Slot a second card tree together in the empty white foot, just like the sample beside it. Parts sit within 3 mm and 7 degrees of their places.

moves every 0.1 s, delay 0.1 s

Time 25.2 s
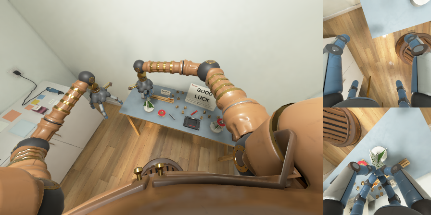C558 R466682395505600495524504597014t500482676i507499670m500515675r488500672e560592364 L390680369500600500598500521195t500610679i610500679m500390679r390500679e356626271

R501505499
R502505499
R502505499
R502505499
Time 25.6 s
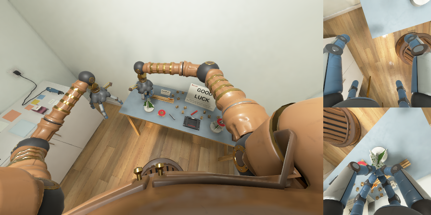C558 R466684395505600495524504597014t500482676i507499670m500515675r488500672e559593364 L390680369500600500598500521195t500610679i610500679m500390679r390500679e356626271

R501505498
R501504498
R501504499
R501505499
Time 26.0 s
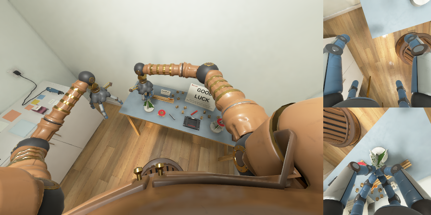C558 R466687395505600495524504597014t500482676i507499670m500515675r488500672e559595363 L390680369500600500598500521195t500610679i610500679m500390679r390500679e356626271

R501505498
R501505498
R501504499e495501500
R501504499e495500500
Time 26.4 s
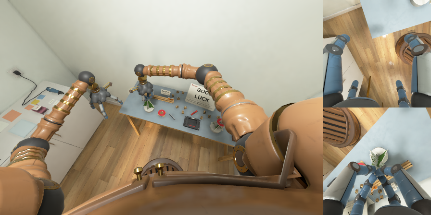C558 R466689395505600495524504597014t500482676i507499670m500515675r488500672e559596363 L390680369500600500598500521195t500610679i610500679m500390679r390500679e356626271

R501504499
R502505498
R502505499
R501503500
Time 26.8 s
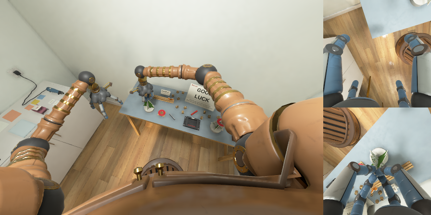C558 R466692395505600495524504597014t500482676i507499670m500515675r488500672e558597363 L390680369500600500598500521195t500610679i610500679m500390679r390500679e356626271

R501501499t500506497i495501497m499490494r506499496
hold
hold
hold
Rt500504498i498501498m500495497r503500498
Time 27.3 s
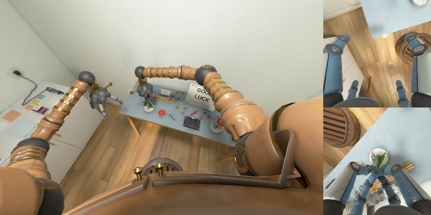C558 R466693395505600495524504597015t500481676i508499670m500515675r488500672e558597362 L390680369500600500598500521195t500610679i610500679m500390679r390500679e356626271

Rt500501500i500500499m500500501r500501500
Rt500499500i501500500m500501500r499500500
Rt500498500i502500500m500501500r498500500
Rt500498499i502500500m500502499
Rt500497500i503500501m500503500r497500500
Rt500493501i512500505m500510502r490500503
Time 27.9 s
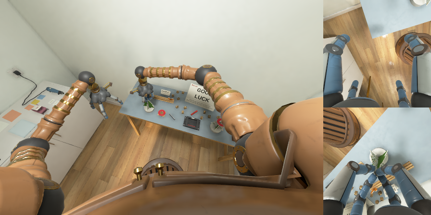C558 R466693395505600495524504597019t500478676i510499670m500517675r486500672e558597362 L390680369500600500598500521195t500610679i610500679m500390679r390500679e356626271

Rt500493502i516500507m500511503r487500505
Rt500494502i515501506m500509503r488500505
Ri510501504m500506502r492500503
R501494499t500494501i510500502m500508501r491500502
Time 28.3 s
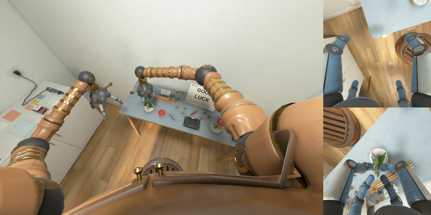C558 R466693395505600495524504597038t500471678i526500677m500528678r473500677e558597362 L390680369500600500598500521195t500610679i610500679m500390679r390500679e356626271

R501485499t500489500i513500501m500512500r487500501
R505477494500498501500t500485500i517500501m500515500r484500501
R512473484500494501500t500483500i518500501m500517500r482500500e518487503
R522481475501491501500t500483500i519500500m500518500r482500500e528490501
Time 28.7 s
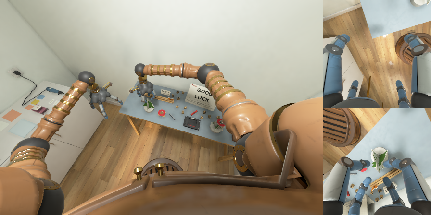C558 R468686393504600495521504598066t500456679i542500679m500542678r458500679e561595363 L390680369500600500598500521195t500610679i610500679m500390679r390500679e356626271

R533497470501488501500t500487500i515500500m500515500r485500500e537499496
R539514469500487502500e541508491
R540524474500487502500t500497500e539511489
R538532481500487501500
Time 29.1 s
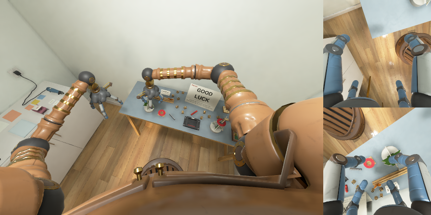C558 R481687382503600498503502600098t500441679i559500679m500559679r441500679e577594362 L390680369500600500598500521195t500610679i610500679m500390679r390500679e356626271

R535537487500487501500
R530540494500487501500
R524540501501488501500e512515490 L501499499
R517533505501491501500e505510494
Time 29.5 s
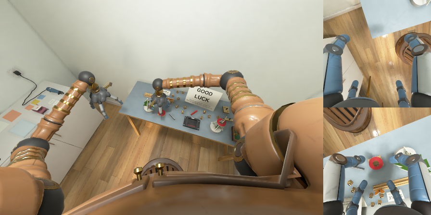C558 R495703378501600499483501599100t500440679i559500679m500560679r441500679e591600356 L389680369500600500598500521195t500610679i610500679m500390679r390500679e356626271

R510523505501493501500e501507497
R505513503500496501500
R503505502
hold
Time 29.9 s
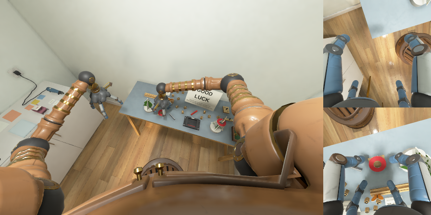C558 R499712380500600500475500597100t500440679i559500679m500560679r440500679e593604354 L389680369500600500598500521195t500610679i610500679m500390679r390500679e356626271

hold
R500499498
hold
hold
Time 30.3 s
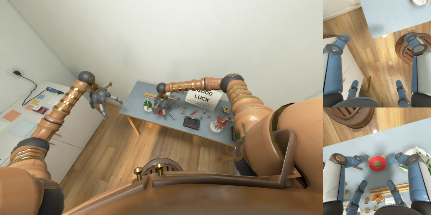C558 R499712380500600500475500597100t500440679i559500679m500560679r440500679e593604354 L389680369500600500598500521195t500610679i610500679m500390679r390500679e356626271

R499499499
hold
hold
R501500499
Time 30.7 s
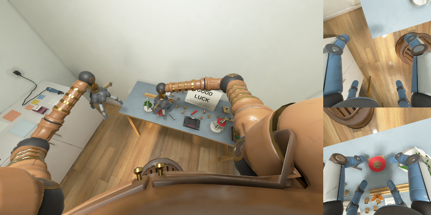C558 R498712380500600500475500597100t500440679i559500679m500560679r440500679e592604354 L389680369500600500598500521195t500610679i610500679m500390679r390500679e356626271

hold
R501500499t500503500i498500500m500498500r503500500
R501506499t500505500i495500500m500495500r505500500
R501512500r505500500
R501517500t500505500i495500500m500495500r505500500
R502519500t500501500i499500500m500499500r501500500
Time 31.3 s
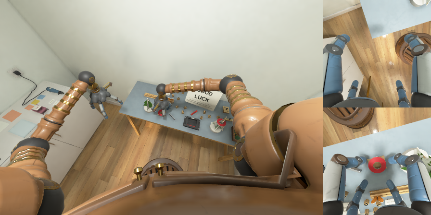C558 R498715380500600499475500597092t500445679i556500679m500556679r445500679e592606354 L389680369500600500598500521195t500610679i610500679m500390679r390500679e356626271

R501520499t500504499i495500499m500495499r506500499e491509499
R501519499t500501500i498500500m500498500r502500500
R501515499501500500500t500502500i497500500m500497500r503500500
R502512499t500505499i493500499m500493499r507500499
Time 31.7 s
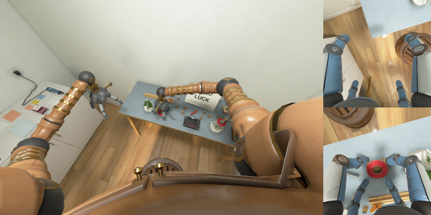C558 R498724380500600499475501597084t500448678i552500678m500552678r449500678e589610352 L389680369500600500598500521195t500610679i610500679m500390679r390500679e356626271

R501506499t500500501i500500501m500500501r499500500
Rt500498501i502500501m500502501
hold
Rt500503500i497500500m500497500r502500501
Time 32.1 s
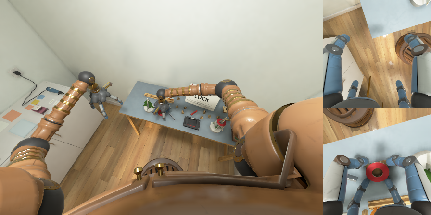C558 R499728380500600500475500597081t500449679i550500679m500550679r450500678e589612352 L389680369500600500598500521195t500610679i610500679m500390679r390500679e356626271

Rt500509500i490500500m500491500r509500501
Rt500513500i488500500m500488500r512500500
R501500499t500512500i488500500m500488500r513500500
Rt500502498i497500498m500497498r504500498
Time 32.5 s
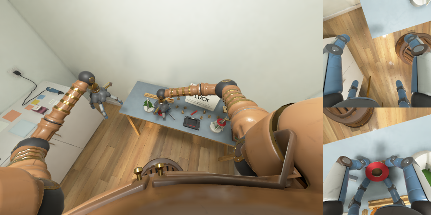C558 R499728380500600500475500597069t500456679i544500679m500545679r455500680e589612352 L389680369500600500598500521195t500610679i610500679m500390679r390500679e356626271

Rt500504497i493500496m500492496r508500496
Rt500507496i488500494m500487494r513500494
Rm500488496r512500496
Ri489500496
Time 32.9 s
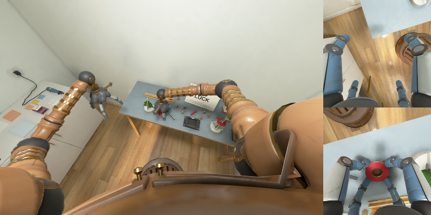C558 R499728380500600500475500597067t500457679i543500679m500543679r456500679e589612352 L389680369500600500598500521195t500610679i610500679m500390679r390500679e356626271

Rr511500496
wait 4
R501499500
hold
R501499500
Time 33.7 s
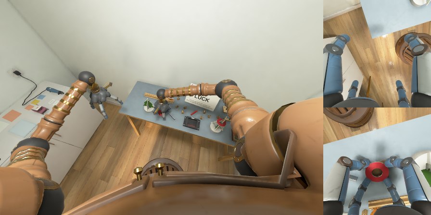C558 R499728381500600500475500597067t500457679i543500678m500543678r456500679e589612352 L389680369500600500598500521195t500610679i610500679m500390679r390500679e356626271

hold
hold
R501491499
R500482499500501500500
R499471500500505500500e503487505
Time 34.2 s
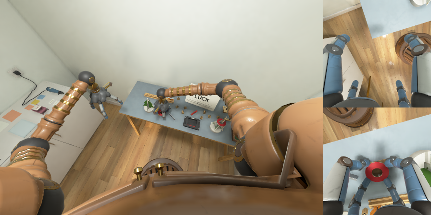C558 R499725381500600500475500597067t500457679i543500678m500543678r456500679e589611352 L389680369500600500598500521195t500610679i610500679m500390679r390500679e356626271

R497463501500508500500e503484506
R494456503500510500500e501482508
R490454503499511500500e496483509
R485454506500512500500e491483510
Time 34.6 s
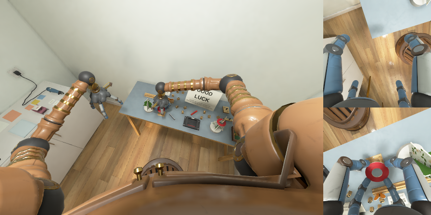C558 R496709382500600500488499599066t500457679i543500678m500543678r456500679e591604354 L389680369500600500598500521195t500610679i610500679m500390679r390500679e356626271

R481456508500512500500e485484511
R477459510500511500500e479485512
R473462512499511500500i490499496m501489496r511501496e475486512
R468467514499511500500
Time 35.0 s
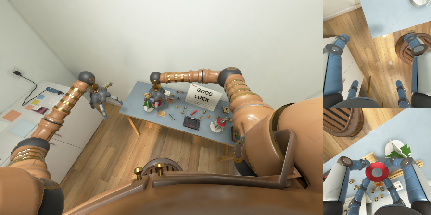C558 R487690386500600500505500600066t500457679i543500678m500543678r456500679e587597358 L389680369500600500598500521195t500610679i610500679m500390679r390500679e356626271

R465472515500511500500
R466480515501510500500
R469488514501509500500e464495507
R478498510500507500500e471499504
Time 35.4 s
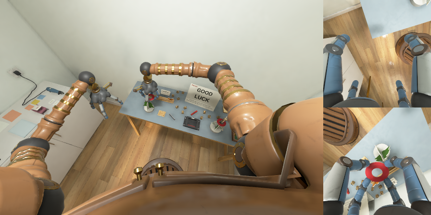C558 R472680392500600500521500598066t500457679i543500678m500543678r457500678e573593362 L390680369500600500598500521195t500610679i610500679m500390679r390500679e356626271

R487505505500505500500e481503501
R496505501
R500501500501500501500
hold
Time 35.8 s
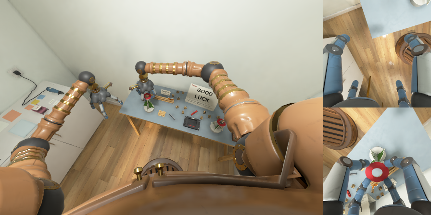C558 R467681395501600499527500596066t500457679i543500678m500543678r457500678e565593363 L390680369500600500598500521195t500610679i610500679m500390679r390500679e356626271

hold
R501507499
R501516499
R501522500
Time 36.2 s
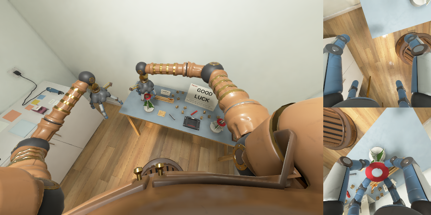C558 R467684395500600500527500596066t500457679i543500678m500543678r457500678e565594363 L390680369500600500598500521195t500610679i610500679m500390679r390500679e356626271

R501523500
R501523499e493510497
R502520499
R501516498
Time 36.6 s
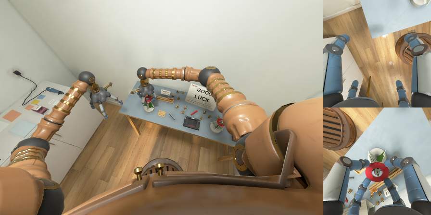C558 R467694395500600500527500596066t500457679i543500678m500543678r457500678e563599362 L390680369500600500598500521195t500610679i610500679m500390679r390500679e356626271

R501512498
R501510499
R501509499
R501505499
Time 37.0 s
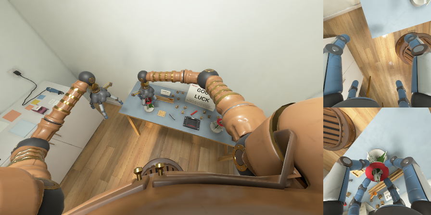C558 R467700395500600500527500596066t500457679i543500678m500543678r457500678e562602361 L390680369500600500598500521195t500610679i610500679m500390679r390500679e356626271

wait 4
Rt500504499i495500499m500495499r505500499
Rt500499500i499500500m500499500r501500500
Ri501500500m500501500r499500500
Rt500499500i501500500m500501500r499500500
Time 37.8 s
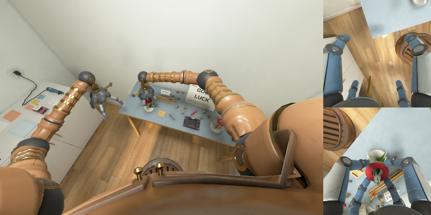C558 R467701395500600500527500596069t500456679i544500679m500544679r456500679e562603360 L390680369500600500598500521195t500610679i610500679m500390679r390500679e356626271

Rt500498500i502500500m500502500r498500500
Rt500497500i503500500m500503500r497500500
Rt500494500i506500500m500506500r494500500
hold
hold
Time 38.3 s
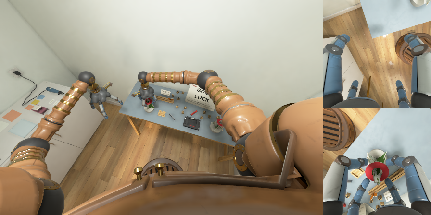C558 R467701395500600500527500596079t500450679i549500679m500549679r451500679e562603360 L390680369500600500598500521195t500610679i610500679m500390679r390500679e356626271

hold
R501495499
R501487499i501500500
R502476499e501487505
R502465499e503481507
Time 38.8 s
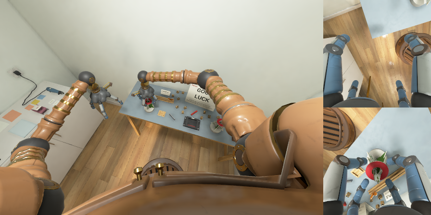C558 R467698395500600500527500596083t500449679i551500679m500551679r449500679e563602361 L390680369500600500598500521195t500610679i610500679m500390679r390500679e356626271

R510465503500504500500t500506500i494500500m500494500r506500500
R525476509500511500500t500511500i489500500m500490500r511500500
R537491514500515500500t500503499i495500499m500495499r506500499
R544506517499517500500t500501500i499500500m500499500r502500500e527504494
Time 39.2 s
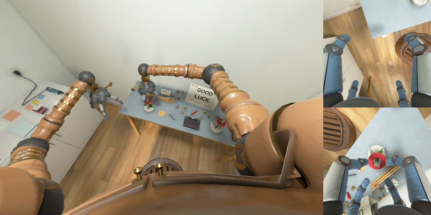C558 R472685397500600501534499594072t500455679i547500679m500546679r454500679e569595363 L390680369500600500598500521195t500610679i610500679m500390679r390500679e356626271

R545515517499517500500t500503500i497500500m500497500r503500500e525507493
R544517518500517500500t500504499i496500499m500496499r505500499e523509492
R543519517500517500500t500501500i499500500m500499500r502500500e522513490
R543520517500517500500t500501500i499500500m500499500r501500500e520512490
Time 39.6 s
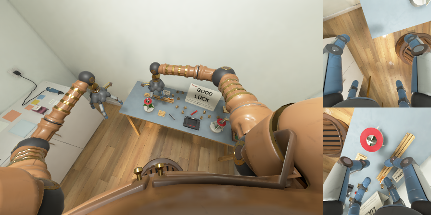C558 R489690405500600500557500582064t500458678i542500678m500542678r459500679e581598359 L389680369500600500598500521195t500610679i610500679m500390679r390500679e356626271

R543521516500517500500t500504499i495500499m500495499r505500498e517512490
R543520516501517499500t500500501i500501500m499500500r501500500e515510491
R540521515501516499500t500502499i496500499m500496499r505500499
R536520514501515500500t500499501i501500501m500501501r497500501
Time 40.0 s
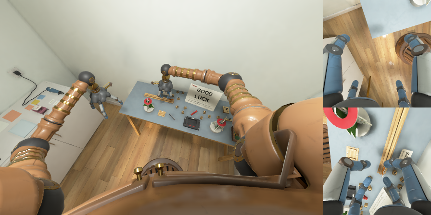C558 R508700413500600500576500565059t500460678i540500678m500539678r462500678e591603355 L389680369500600500598500521195t500610679i610500679m500390679r390500679e356626271

R529515511501512500500m500501501
R520511507500509500500
R512506504500505500500
R505502501
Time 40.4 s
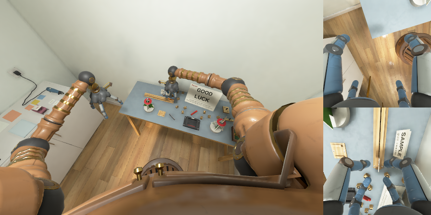C558 R520707419500600500587500549061t500460679i540500679m500540679r460500678e595608351 L389680369500600500598500521195t500610679i610500679m500390679r390500679e355626271

hold
hold
hold
hold
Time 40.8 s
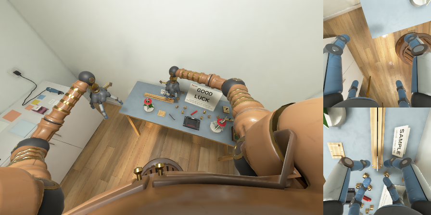C558 R522708419500600500588500548061t500459679i540500679m500540679r459500678e596608351 L389680369500600500598500521195t500610679i610500679m500390679r390500679e356626271

R501505499t500506500i495500500m500495500r505500500e494500503
R501512499t500512500i489500500m500489500r510500500e491504502
R500516500t500513500i488500500m500488500r511500500e489507501
R500518500t500513500i488500500m500488500r512500500
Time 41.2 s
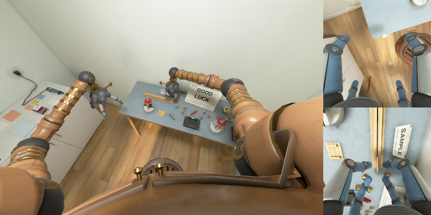C558 R522711419500600500588500548046t500468679i533500679m500534679r466500679e595609351 L389680369500600500598500521195t500610679i610500679m500390679r390500679e356626271

R501519499501500500500t500506500i495500500m500494500r511500500
R501518499t500504500i494500500m500494500r505500500
R500515498t500502499i498500499m500498499r501500499
R500511498t500505498i493500497m500493497r505500497
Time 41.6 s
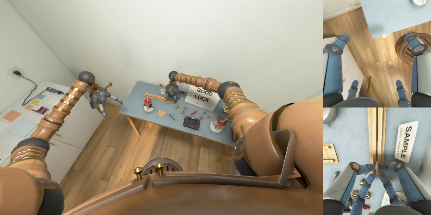C558 R522720419500600500588500548027t500478679i525500679m500524679r476500679e592613350 L389680369500600500598500521195t500610679i610500679m500390679r390500679e356626271

R501506499t500501500i498500500m500498500r502500500
Rt500499501i499500501
hold
Rt500503500i498500500m500498500r501500500
Rt500506500i495500500m500495500r504500500
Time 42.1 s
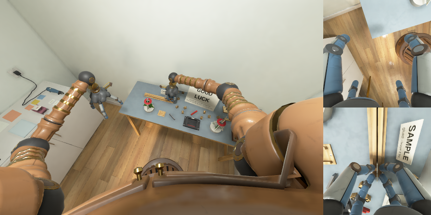C558 R522722419500600500588500548024t500479679i522500679m500522679r478500679e591615349 L389680369500600500598500521195t500610679i610500679m500390679r390500679e356626271

Ri495500500m500495500r504500500
Rt500506500i495500500m500495500r504500500
Rt500506500i495500500m500494500r505500500
Rt500506500i495500500m500494500r505500500
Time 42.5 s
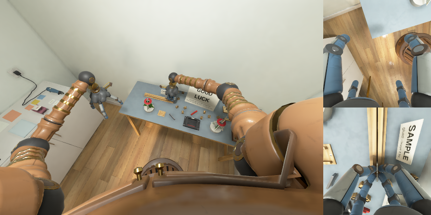C558 R522722419500600500588500548012t500485679i517500679m500517679r482500679e591615349 L389680369500600500598500521195t500610679i610500679m500390679r390500679e356626271

Rt500500499i499500499m500496499r505500500
Ri500500499m500499499r505500500
Rr506500500
Rt500507498i493500497m499493497r504500497
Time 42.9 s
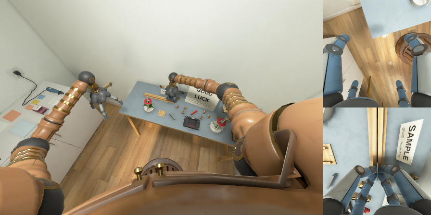C558 R522722419500600500588500548008t500487679i516500679m501514680r486500680e591615349 L389680369500600500598500521195t500610679i610500679m500390679r390500679e356626271

Rt500511496i487500494m499486493r510500493
Rt500513494i483499491m499482490r514500490
Ri485499492
Rt500511493i486498492
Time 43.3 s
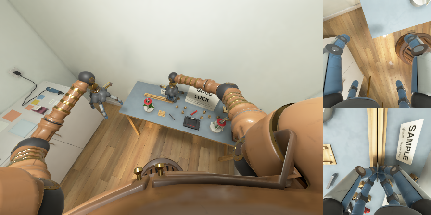C558 R522722419500600500588500548004t500489679i513501678m501512679r488500678e591615349 L389680369500600500598500521195t500610679i610500679m500390679r390500679e356626271

Rm496486491r509503494
Ri486497492r509503495
hold
R500497499
R500490499t500511494i486496492m495486492r508504495
R501482499e501490505
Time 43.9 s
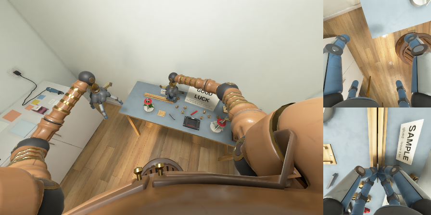C558 R522722419500600500588500548002t500490679i512502678m503511678r491498677e591615349 L389680369500600500598500521195t500610679i610500679m500390679r390500679e356626271

R500471499e505484507
R497462498e505483507
R488459494i486494492m495485492r508505496e501484508
R477460491500499500500e494484510
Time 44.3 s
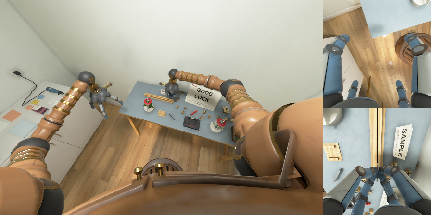C558 R521710419500600501588500548001t500490679i512502678m502511678r491498677e595609351 L389680369500600500598500521195t500610679i610500679m500390679r390500679e356626271

R468465488e486487511
R464469486m495485491r507506496e481488512
R462472485500499500500e478491512
R461473484t500511493i486493491m494485491e476491512
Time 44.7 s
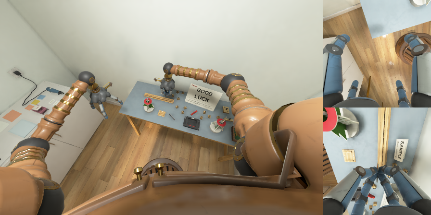C558 R508695415500600501587499549001t500490679i512502678m502511679r490498677e592602355 L389680369500600500598500521195t500610679i610500679m500390679r390500679e356626271

R460475483500499500500e473491512
R460476484500499500500e472492511
R460479484500499500500e469492511
R459481484500499500500i486492491
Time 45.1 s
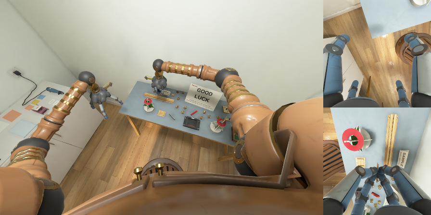C558 R491684408500600502586499550001t500490678i512502678m502511679r490498677e583598359 L389680369500600500598500521195t500610679i610500679m500390679r390500679e356626271

R461484484500499500500
R466488486
R476496489500499500500e477498504
R485501493t500512493i486491492m493485491r507507496
